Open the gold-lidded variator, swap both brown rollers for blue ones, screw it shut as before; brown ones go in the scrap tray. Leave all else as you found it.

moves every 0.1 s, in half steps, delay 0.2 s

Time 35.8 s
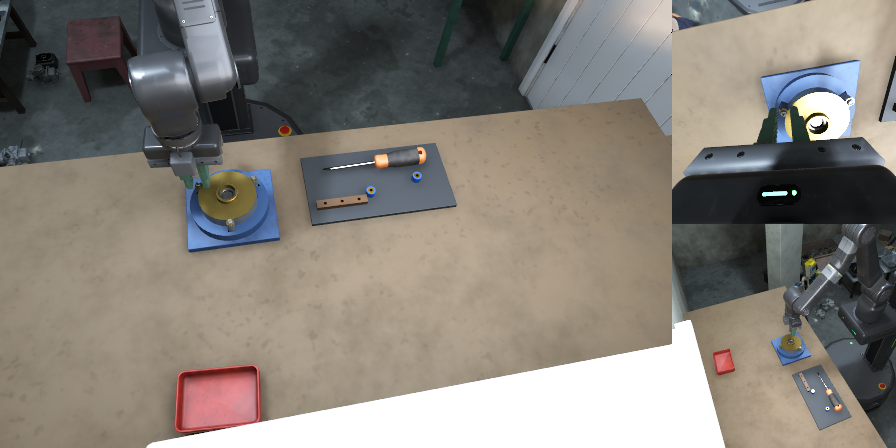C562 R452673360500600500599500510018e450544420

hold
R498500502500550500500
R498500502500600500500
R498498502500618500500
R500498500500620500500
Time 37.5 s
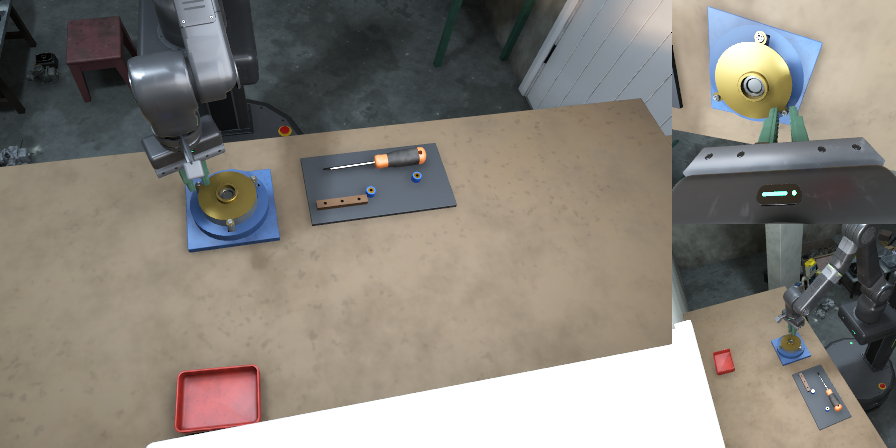C562 R452673360500600500408500460016e450544420

R498498502500622498500
R500500502500622500500
R500498502500620500500
R500498502500620500500
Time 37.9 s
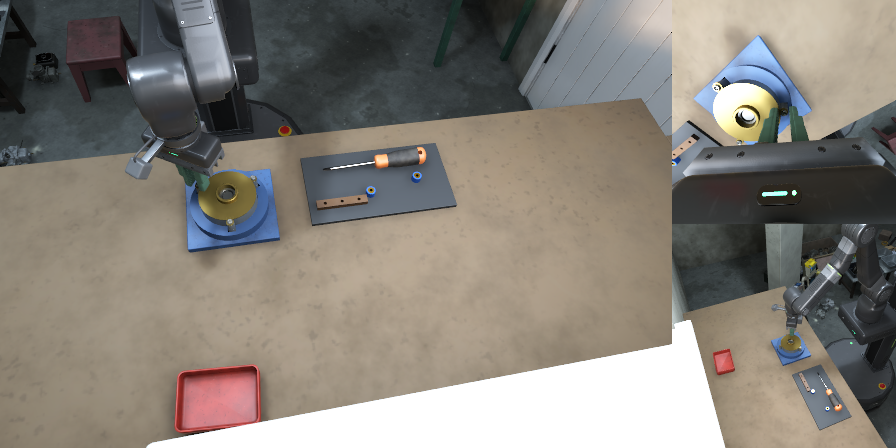C562 R452673360500600500418500557016e450544420

R498498502500620500500
R498500502500620500500
R498500502498622500500
R500498502498622500500
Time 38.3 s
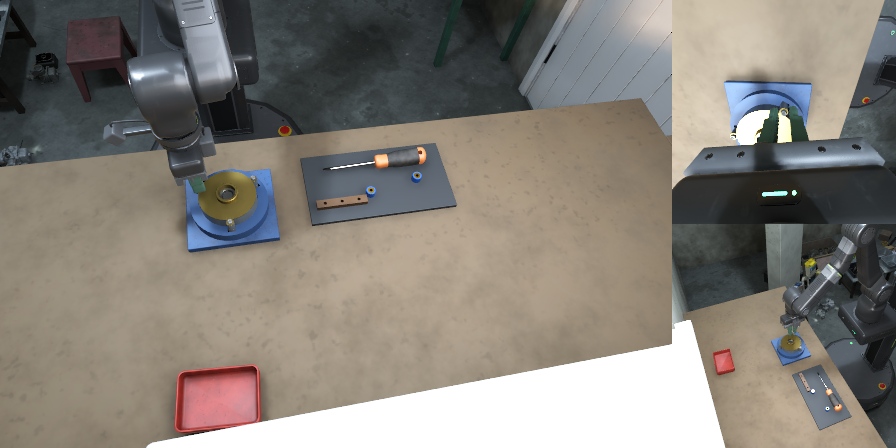C562 R452673360500600500492500600016e450544420

R500498502500620500500
R500498500500612500485
R498500500500570500500
R498498502498526500500
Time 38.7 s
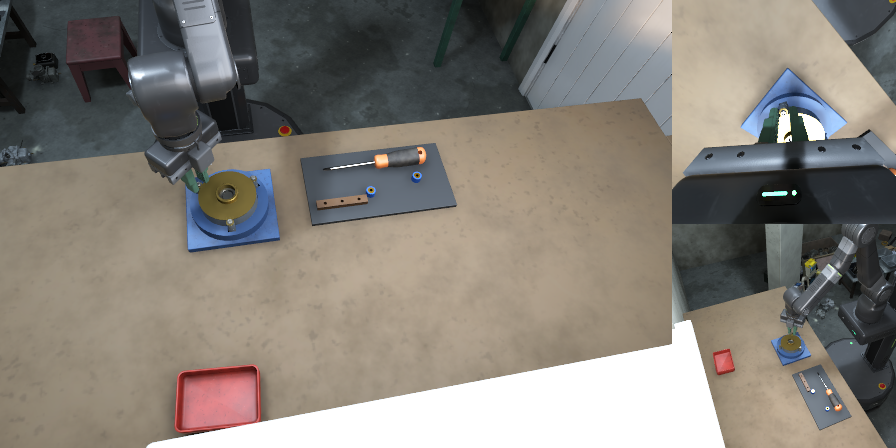C562 R452673360500600500565500576016e450544420

hold
hold
hold
R500498502500492500500
